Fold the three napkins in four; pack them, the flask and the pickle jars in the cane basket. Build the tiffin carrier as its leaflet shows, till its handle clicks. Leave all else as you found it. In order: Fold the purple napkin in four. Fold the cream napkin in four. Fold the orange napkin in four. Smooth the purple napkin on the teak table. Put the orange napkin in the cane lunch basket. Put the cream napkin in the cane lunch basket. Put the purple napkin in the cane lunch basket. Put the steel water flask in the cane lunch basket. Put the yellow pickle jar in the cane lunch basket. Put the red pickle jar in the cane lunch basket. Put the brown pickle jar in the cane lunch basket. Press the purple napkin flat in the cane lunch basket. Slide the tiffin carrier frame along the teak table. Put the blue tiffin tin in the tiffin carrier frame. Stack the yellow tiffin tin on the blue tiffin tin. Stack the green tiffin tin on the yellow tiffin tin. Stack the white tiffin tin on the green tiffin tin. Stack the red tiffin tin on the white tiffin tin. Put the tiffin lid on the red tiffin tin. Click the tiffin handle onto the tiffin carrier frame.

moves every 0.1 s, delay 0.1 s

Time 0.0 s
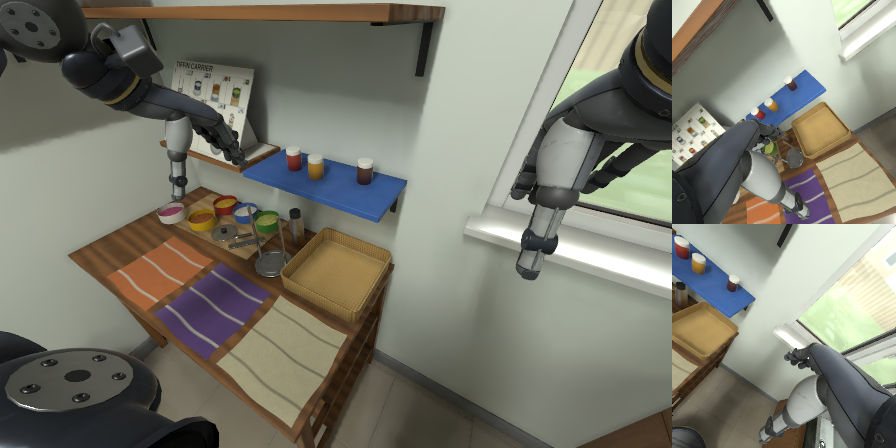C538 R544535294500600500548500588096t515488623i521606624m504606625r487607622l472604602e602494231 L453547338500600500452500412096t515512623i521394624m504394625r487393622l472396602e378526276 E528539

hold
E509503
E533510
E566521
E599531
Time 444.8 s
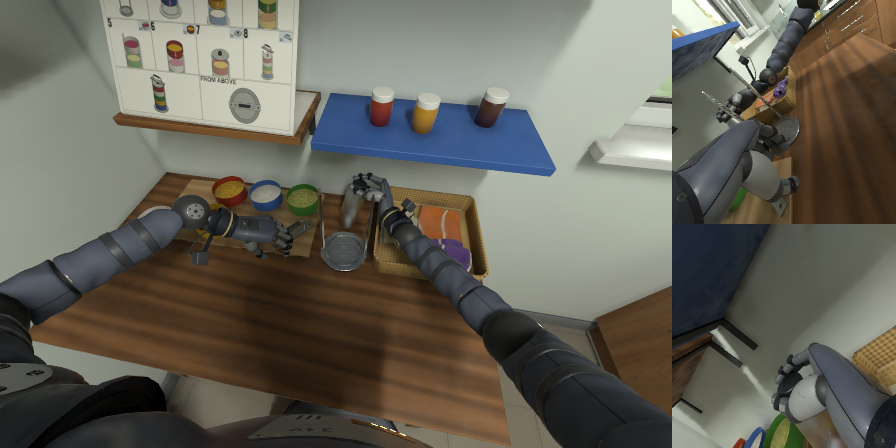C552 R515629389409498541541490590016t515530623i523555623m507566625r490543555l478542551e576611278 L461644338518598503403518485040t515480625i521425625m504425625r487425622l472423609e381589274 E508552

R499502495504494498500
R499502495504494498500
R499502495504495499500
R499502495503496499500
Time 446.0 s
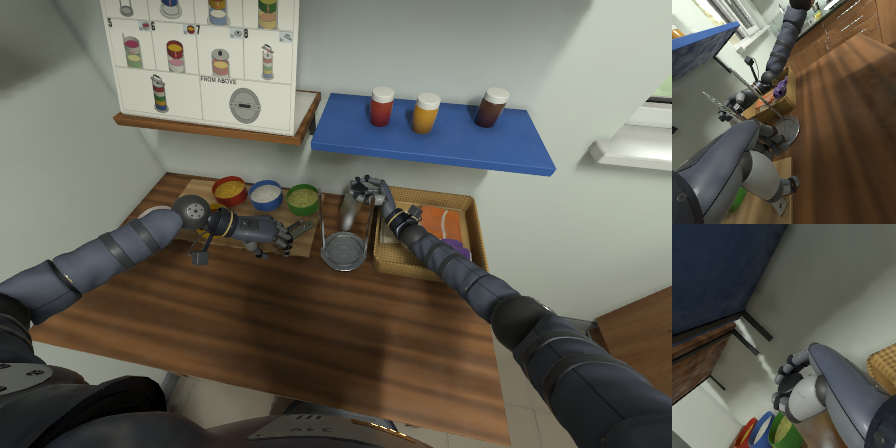C552 R513629384404497527527479594015t515530623i523555623m506566625r490543555l478542551e578607282 L461644338518598503403518485040t515480625i521425625m504425625r487425622l472423609e381589275 E508552

R496503499500495497500t496509498i500500499m500488495
R495503498501495496500m500487495
R495503498501495495500t496508498
R494503497501494495500i500500501m500488495
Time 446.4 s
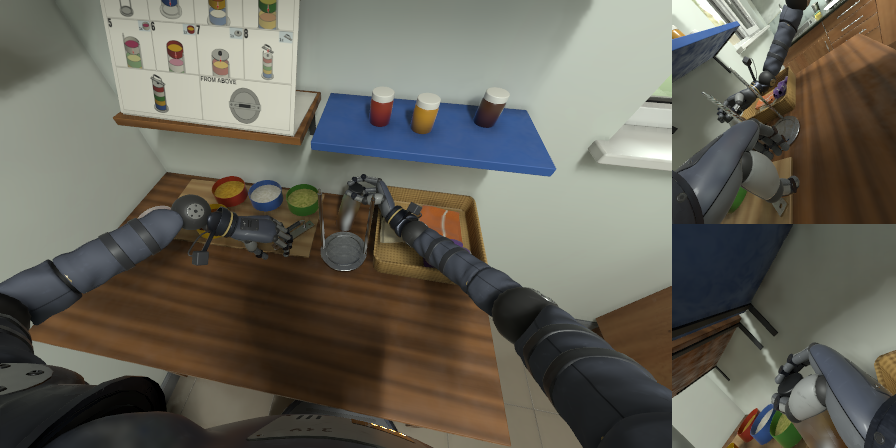C552 R511629383402502520519476595016t515529624i523556622m506565625r490543555l478542551e578604284 L461644338518598503403518485040t515480625i521425625m504425625r487425622l472423609e381589275 E508552

R494504497502494495500
R495504497502495495500
R495504497501496495500
R496504497501496496500m499490496
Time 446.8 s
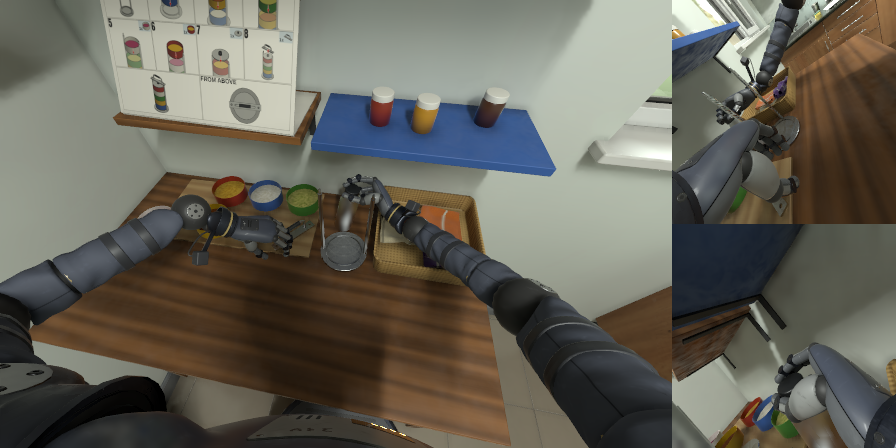C552 R509630382401509512510473596016t515529624i523557624m507565625r490543555l478542551e578602287 L461644338518598503403518485040t515480625i521425625m504425625r487425622l472423609e381589275 E508552

R496504497501496496500
R496505497501497496500t497508498
R497505498501498497500
R498505498501499498500
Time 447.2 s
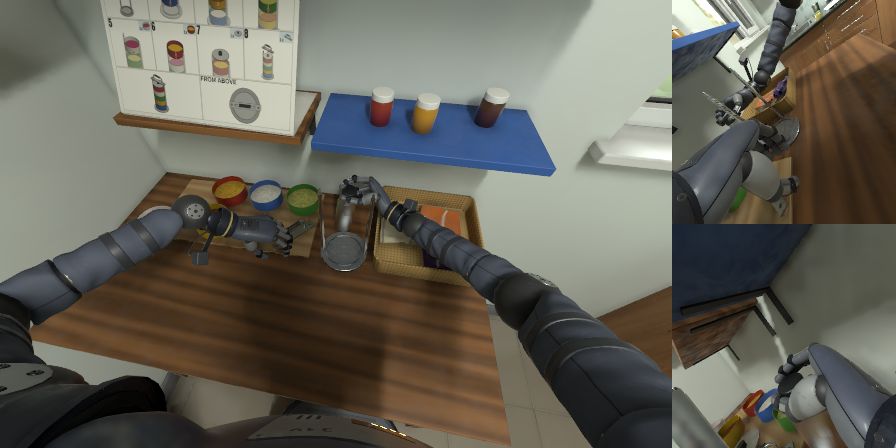C552 R507630381401513508504470595016t515529624i523557624m507565625r490543555l478542551e578600288 L461644338518598503403518485040t515480625i521425625m504425625r487425622l472423609e381589275 E508552

R499505499501499498500
hold
hold
R500504499t498506499m499492497
R499503500t499502500i500499500m500497499
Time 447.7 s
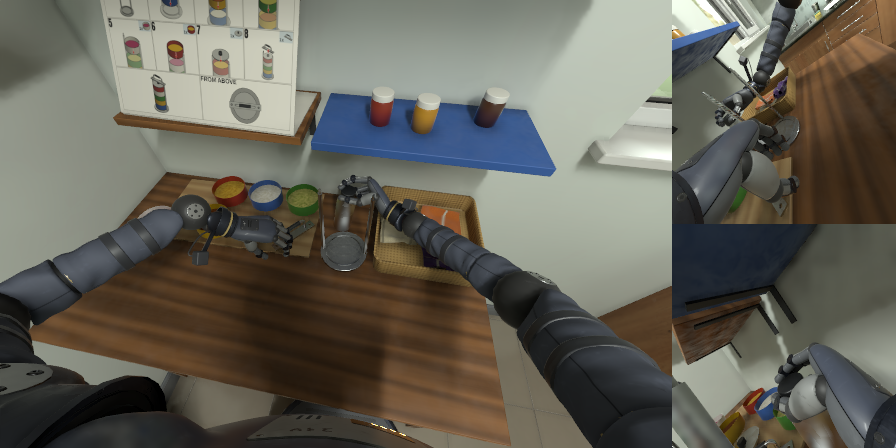C552 R506630380401514507502469595016t515529624i523557624m507565625r490543555l478542551e578600288 L461644338518598503403518485040t515480625i521425625m504425625r487425622l472423609e381589275 E508552

R499502501t500499500i500501500m500501500
hold
R501501501t500499500i500502500m500501500
R503500501t500501500i499500500m500499500
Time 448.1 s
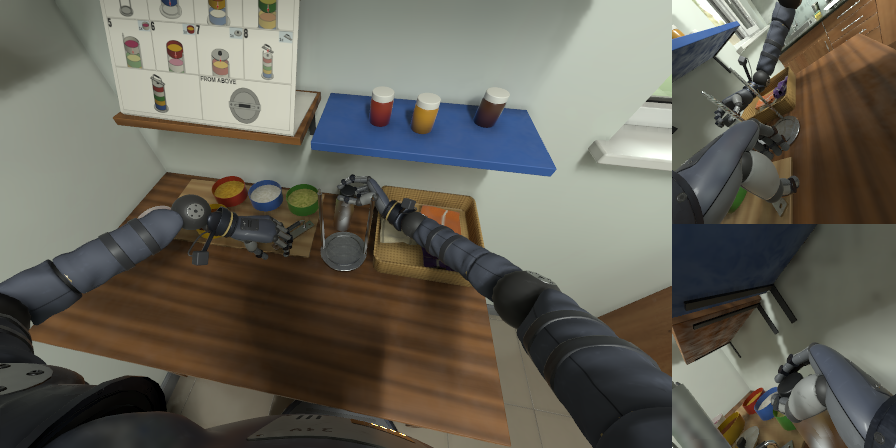C552 R506630380401515507502469595020t515528624i523558624m507567625r490543555l478542551e577600288 L461644338518598503403518485040t515480625i521425625m504425625r487425622l472423609e381589274 E508552

R505500501t500495499i500506500m500504499
R505500502t500496500i500509501r500499502l500499501
R505501502t500488500i500520500m499513499r500498506l501497503
R505501502t500496501i500515501m499505500r500499505l501498505
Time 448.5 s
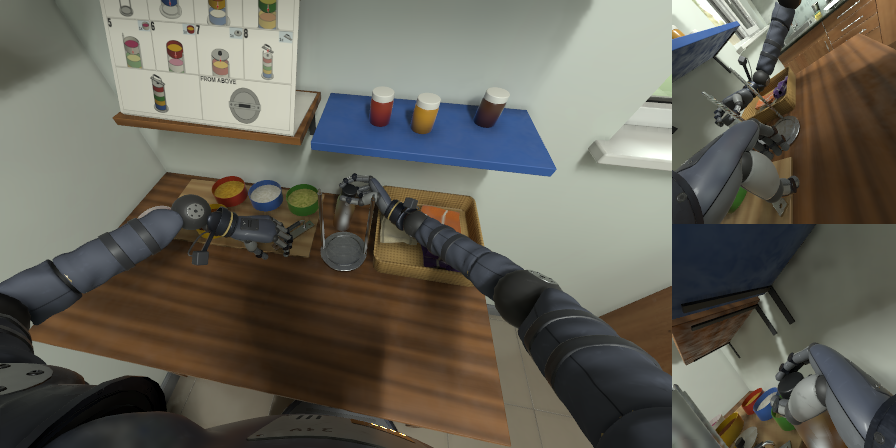C552 R507630381401515507502469595029t515524624i523565625m507571625r490542556l478541551e578599289 L461644338518598503403518485040t515480625i521425625m504425625r487425622l472423609e381589274 E508552

R505501502t500489500i500513500m499510500r500499503l500499503
R505501502t500484500i501514500m500514500r500499505l500501504
R503501501t500478500i500518500m500520500r500499505l500500503
R502502501499500500500m500515500l500500503
